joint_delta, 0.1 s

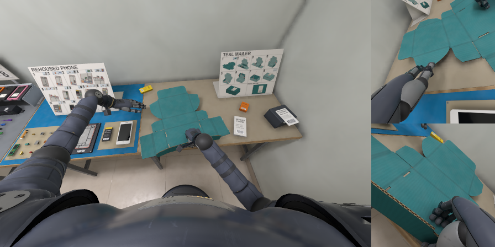R joints 2 9 -38 107 -3 -69 21, 422 -20 840, -1 0 -100, 94 35 -1, 42, tips 15 18 125, 21 76 126, 4 75 126, -12 76 121, -27 78 109. L joints 34 41 -28 65 77 -68 -59, 576 354 882, -3 4 -100, -58 81 5, 30, tips 59 -102 74, 27 -142 99, 4 -152 103, -17 -142 100, -39 -120 89. Torso joints 811. Base. Head 1 57. Camera 117 1 1509, 54 1 -84, 2 -100 0

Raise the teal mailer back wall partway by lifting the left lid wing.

R505496500482505496498485t500506499i500503501m501502501r500500500l500500500 L505494498486499501493499t497498499i500499498m500499498r500498497l500497496 B500500500 E499500
